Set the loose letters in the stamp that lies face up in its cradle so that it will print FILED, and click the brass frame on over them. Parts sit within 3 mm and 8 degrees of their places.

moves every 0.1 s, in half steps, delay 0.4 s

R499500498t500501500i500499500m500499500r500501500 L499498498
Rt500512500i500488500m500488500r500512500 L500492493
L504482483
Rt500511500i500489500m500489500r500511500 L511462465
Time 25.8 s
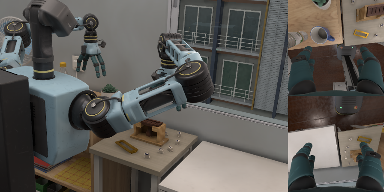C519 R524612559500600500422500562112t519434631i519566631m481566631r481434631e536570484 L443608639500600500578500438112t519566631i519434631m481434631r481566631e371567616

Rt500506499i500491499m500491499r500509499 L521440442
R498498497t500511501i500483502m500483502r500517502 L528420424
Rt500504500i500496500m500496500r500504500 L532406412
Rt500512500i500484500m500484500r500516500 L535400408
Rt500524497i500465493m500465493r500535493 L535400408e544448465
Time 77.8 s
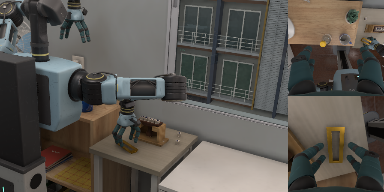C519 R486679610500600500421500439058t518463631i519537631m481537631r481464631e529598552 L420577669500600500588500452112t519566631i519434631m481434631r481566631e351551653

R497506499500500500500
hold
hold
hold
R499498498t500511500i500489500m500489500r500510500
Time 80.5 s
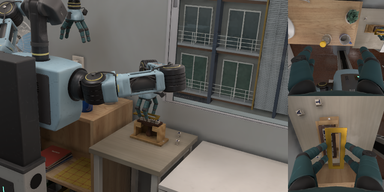C519 R509654631499600499447499415039t519473629i519528630m481528630r481473630e527589558 L420577669500600500588500452112t519566631i519434631m481434631r481566631e351551653

hold
hold
hold
R497504497501498502500
R497508497
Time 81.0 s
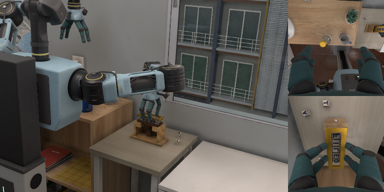C519 R512657634500600499449499414039t519473629i519528630m481528630r481473630e527590560 L420577669500600500588500452112t519566631i519434631m481434631r481566631e351551653

R497512497
R497512499
R497512499
R497514499
R497514499
R499512498
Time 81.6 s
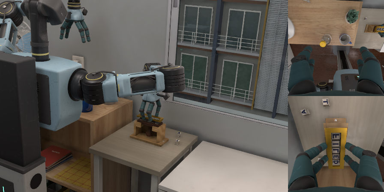C519 R512659634499600500450499413039t519473629i519528630m481528630r481473630e527591560 L420577669500600500588500452112t519566631i519434631m481434631r481566631e351551653

hold
hold
hold
hold
R497506499
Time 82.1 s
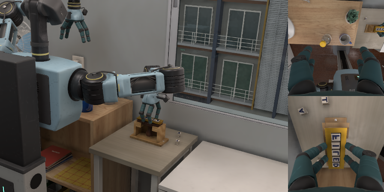C519 R512661634499600500450499413039t519473629i519528630m481528630r481473630e527592560 L420577669500600500588500452112t519566631i519434631m481434631r481566631e351551653

R497514499
R497520499
R497526499e499502507
R497528499
R499530498
R499530498
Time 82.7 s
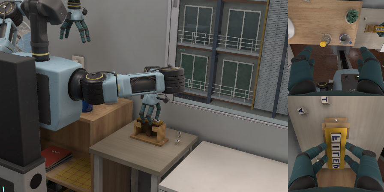C519 R512662634499600500450500413039t519473629i519528630m481528630r481473630e527592560 L420577669500600500588500452112t519566631i519434631m481434631r481566631e351551653

R499528498
R499520498
R499510498
R499502498
R499494498
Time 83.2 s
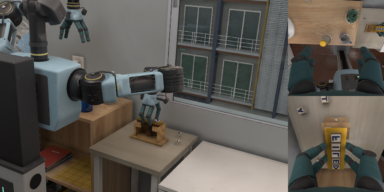C519 R512663634499600500450500413039t519473629i519527630m481527630r481473630e527592561 L419577669500600500588500452112t519566631i519434631m481434631r481566631e351551653

R499490498
R497486499
hold
hold
hold
